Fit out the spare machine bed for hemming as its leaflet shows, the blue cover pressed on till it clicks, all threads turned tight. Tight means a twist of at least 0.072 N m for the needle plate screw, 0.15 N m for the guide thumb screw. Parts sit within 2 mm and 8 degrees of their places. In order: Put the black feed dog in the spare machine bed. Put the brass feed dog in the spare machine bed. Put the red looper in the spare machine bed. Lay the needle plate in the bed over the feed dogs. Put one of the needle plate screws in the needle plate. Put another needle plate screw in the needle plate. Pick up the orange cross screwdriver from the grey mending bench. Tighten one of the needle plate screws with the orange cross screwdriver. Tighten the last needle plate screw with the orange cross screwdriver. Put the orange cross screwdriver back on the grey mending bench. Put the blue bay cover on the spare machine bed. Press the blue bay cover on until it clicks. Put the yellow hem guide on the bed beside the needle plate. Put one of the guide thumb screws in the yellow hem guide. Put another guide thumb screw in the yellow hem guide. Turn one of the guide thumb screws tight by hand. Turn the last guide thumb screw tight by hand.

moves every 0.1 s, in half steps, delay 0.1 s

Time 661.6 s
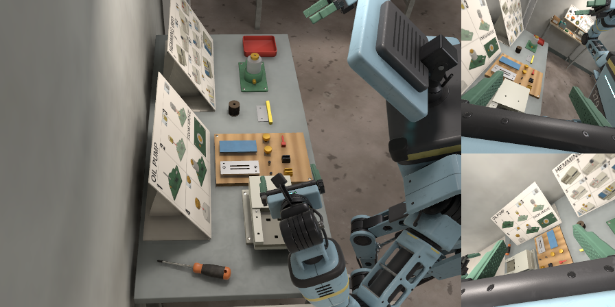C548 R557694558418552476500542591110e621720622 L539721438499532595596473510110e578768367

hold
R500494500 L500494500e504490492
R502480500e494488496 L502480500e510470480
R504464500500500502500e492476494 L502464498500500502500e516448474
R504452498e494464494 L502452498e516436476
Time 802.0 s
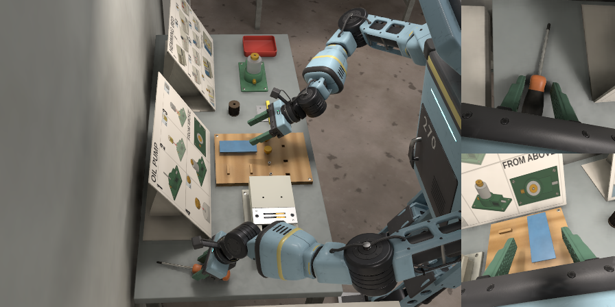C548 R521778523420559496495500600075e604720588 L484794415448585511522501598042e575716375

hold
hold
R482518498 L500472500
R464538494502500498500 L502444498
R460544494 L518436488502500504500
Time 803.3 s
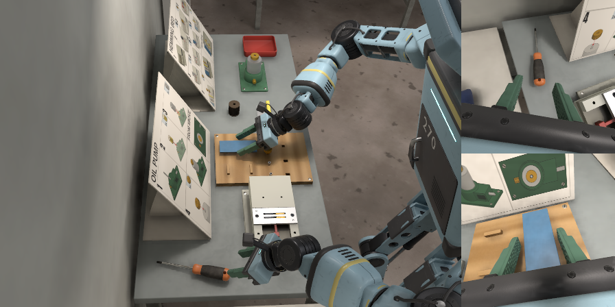C548 R512791522420560496494499600053e599727581 L511764402441575532547500588050e595697334

R500500500500500500490 L588438464510532512500e600472434
R500500500500500500490 L582444466510530510500
R500498500500500500490 L578446466510528510500
L570452464510528508500
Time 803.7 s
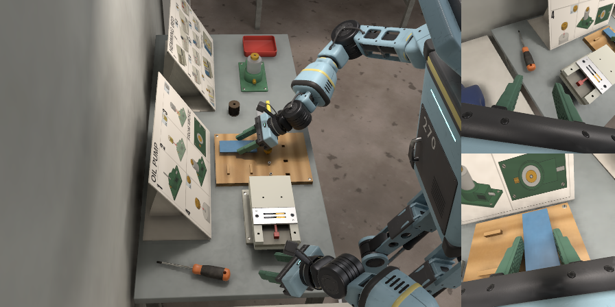C548 R512791522420560496494499600049e599727581 L530751394444567549566500575050e617691320

L560462462510526508500
L556468462510526508500e578524482
L552478480508528504500
L548488498504528502500
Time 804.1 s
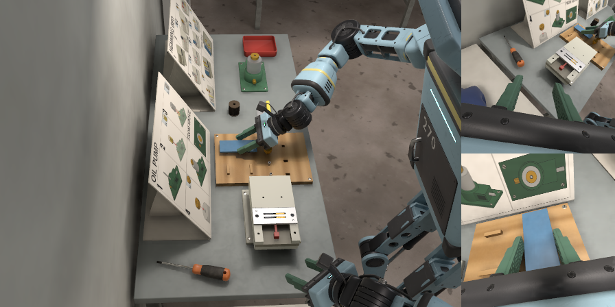C548 R512791522420560495494499600049e599727581 L544742386451559564579500561050e636694313

L526494504502518502500
L508500502
hold
hold
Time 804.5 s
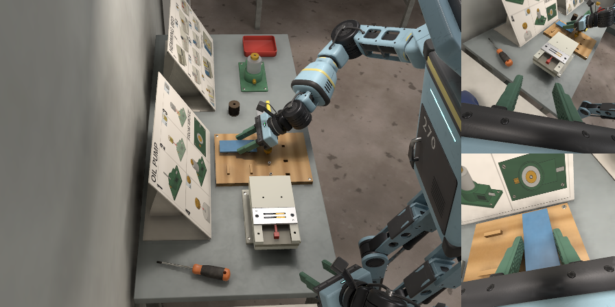C548 R512791522420560496494499600049e599727581 L550740386459557571587500550050e641695312

R500488500
R502476496
R508464474
R514458448
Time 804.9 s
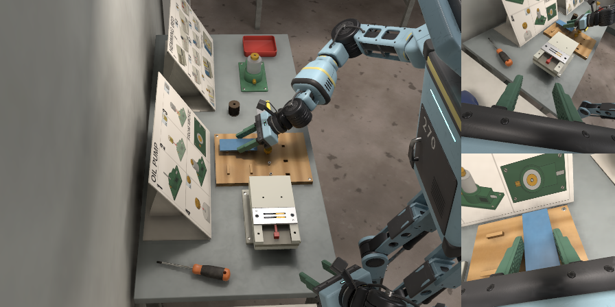C548 R512788522420560496494499600049e599726582 L550740386459557571587500550050e640695312

R520446424e468494474
R526442410
R528444402
R530456400
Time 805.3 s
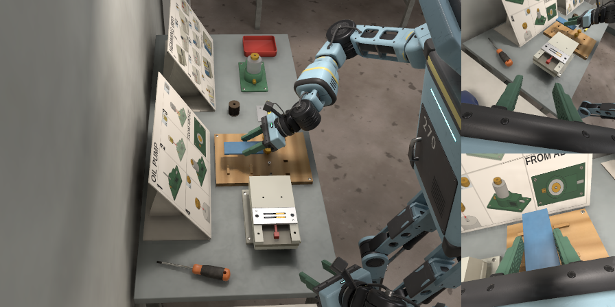C548 R516779509420560496494499600049e593725577 L550740386459557571587500550050e640694312

R530466394
R530476390
R532488386
R530496388498500500500
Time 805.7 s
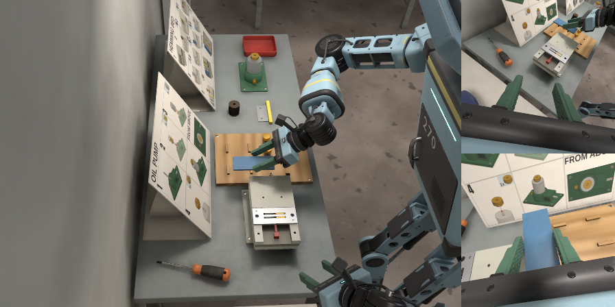C548 R523769484420560496494499600049e583729562 L550740386459557571587500550050e640694313

R532500388
R532500388
R532502388500498500500
R532502388
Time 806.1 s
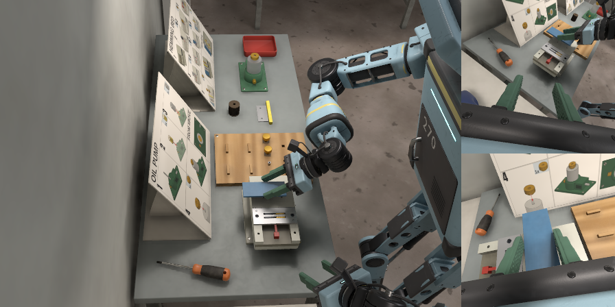C548 R530769459420560495494500600049e577735539 L550740386459557571587500550050e640694313

R532502392e496506394
R528506404
R518524442498498500500
R508538478
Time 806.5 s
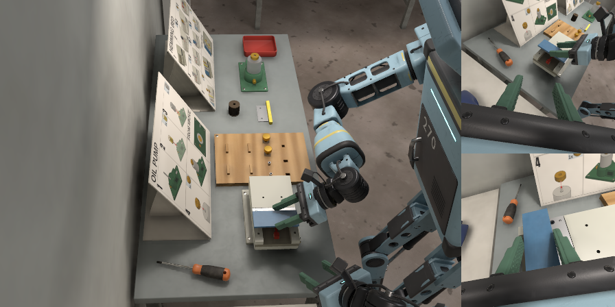C548 R536769435420560495494500600049e576737516 L550740386459557571587500550050e640694312

R500528500
hold
hold
hold
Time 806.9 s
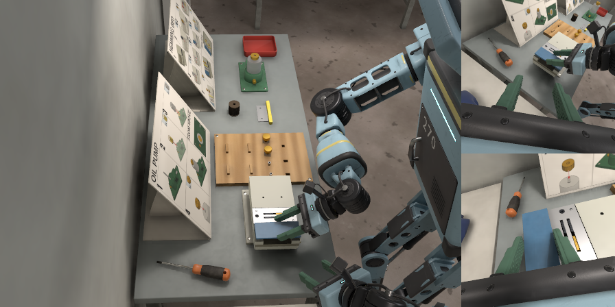C548 R537775433420560494492501600049e577740514 L550740386459557571587500550050e640694313

R500500500
R500502500
R500504498500502500500
R498504496
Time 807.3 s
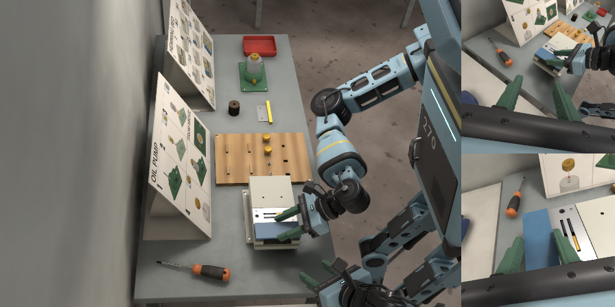C548 R537775433420560494493501600049e578740514 L550740386459557571587500550050e640694312

R498504496
R500500500
hold
hold
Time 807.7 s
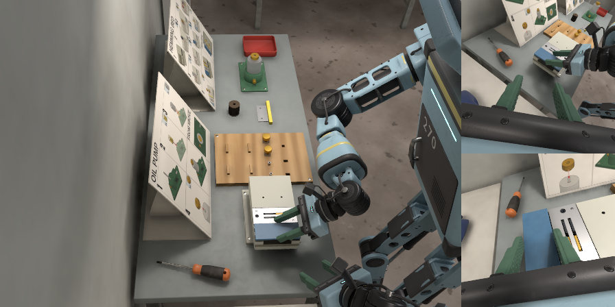C548 R537775432420560495493500600049e578740513 L550740386459557571587500550050e640694312

hold
hold
hold
R500500500500500500511
hold
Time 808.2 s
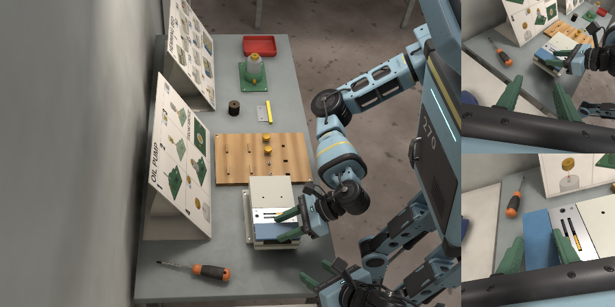C548 R537775432420560494493500600049e578740513 L550740386459557571587500550050e640694312

hold
hold
R498498500
R494488498
R492480498
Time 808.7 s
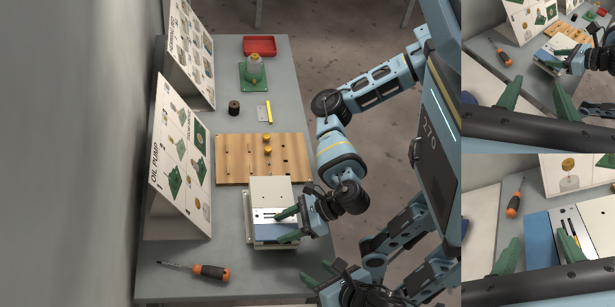C548 R537775432420560494493500600060e578740513 L550740386459557571587500550050e640694312

R494486498
hold
hold
R500498500500500500460
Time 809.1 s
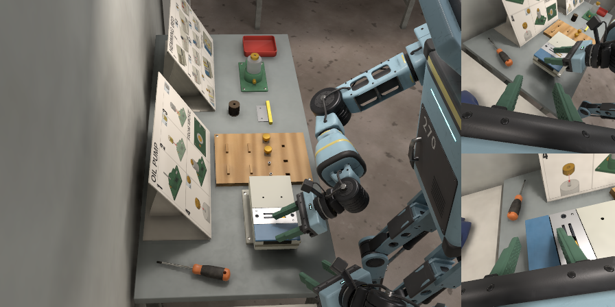C548 R536773432420560494493500600060e577739513 L550740386459557571587500550050e640694312

R500498500500500500460
R500500500500500500462
hold
hold
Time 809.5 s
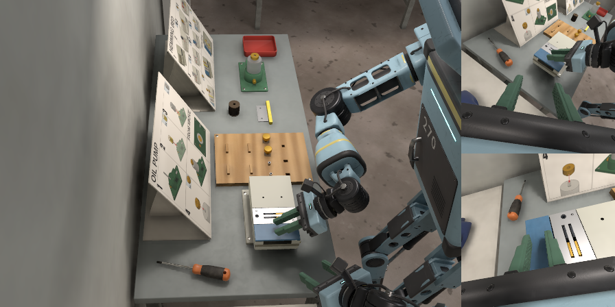C548 R536772432420560494493500600015e577738513 L550740386459557571587500550050e640694312

hold
hold
R500508500
R500516500
R500518500
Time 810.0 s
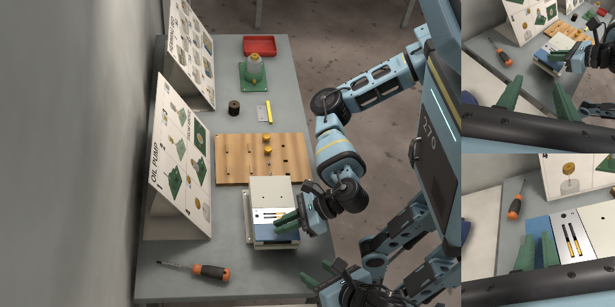C548 R536773432420560494493500600013e577739513 L550740386459557571587500550050e640694312

R500514500
R502512500
R502518500
R500522500
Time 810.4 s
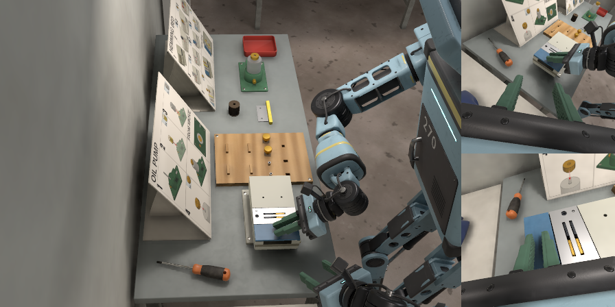C548 R536775432420559494493501600013e578740513 L550740386459557571587500550050e640694313

R500526502
hold
R500526504
R500526504
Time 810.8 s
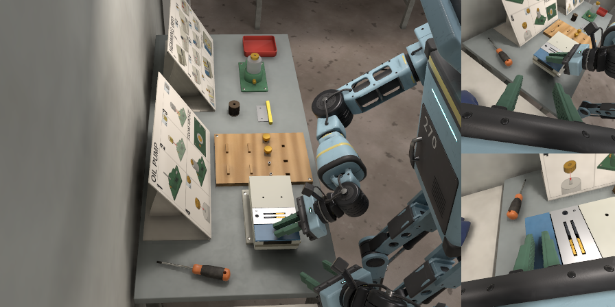C548 R536775431419558494493501600013e578740512 L551740386459557571587500550050e640694313

hold
R500522504
R500500504
R500476510
R496466532500500494500
R500474560500502492522
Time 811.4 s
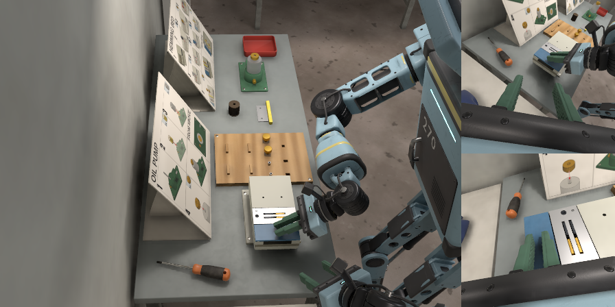C548 R536775432420559495493500600013e577739513 L550741386460557571587500550050e640695312

R500486592500516488500
R500492610500530486500
R500498616500536486500
R502502616500538486500
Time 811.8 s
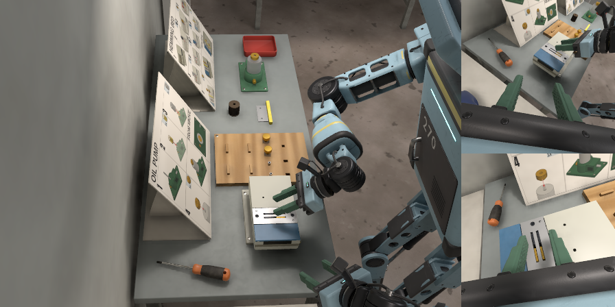C548 R536769451425566503505501600035e576738526 L550740386459557571587500550050e640694312

R502502616498538486500
R502504618498540486500
R502504616496540488500
R504504614496538488500
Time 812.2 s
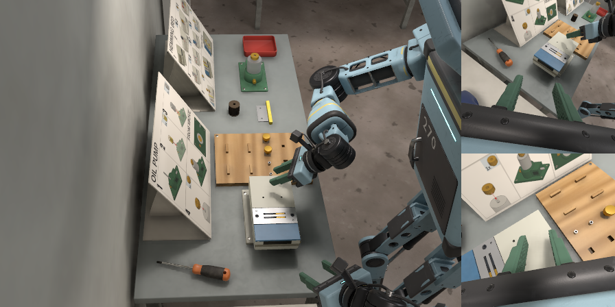C548 R536770476436573522533500595035e580739541 L550740386459557571587500550050e640694312

R504506616496538488500
R504508614494538488500
R504512612492538488500
R504514610492538490500
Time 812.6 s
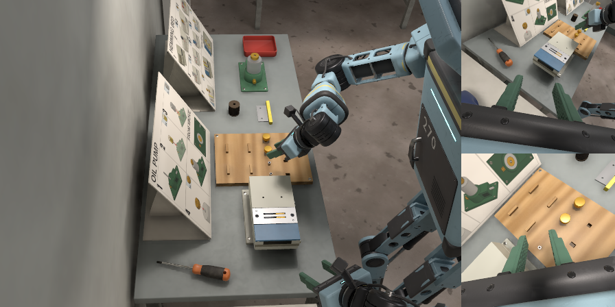C548 R537771501451580535558500581035e586739556 L550740386459557571587500550050e640694312

R504520608492536490500
R504524608490536490500
R504526608490538492500
R504526606490538492500
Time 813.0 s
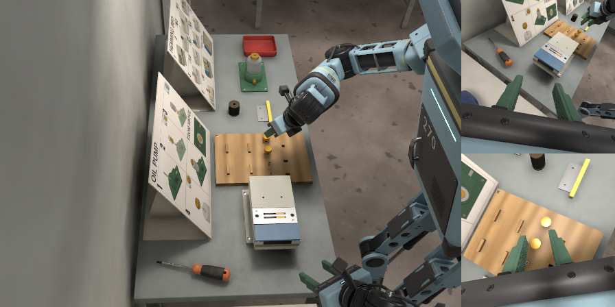C548 R538775525468586540578500562035e595738569 L550740386459557571587500550050e640694312

R502528604488536494500
R502528606488536494500
R502526604488538494500
R502526598488538496500
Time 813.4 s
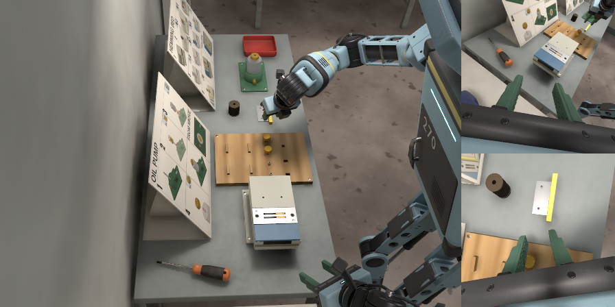C548 R539781549484590540593500537035e604735580 L550740386459557571587500550050e640694312

R502524580490536498500
R502520556494534500500
R502512528496522500500
hold
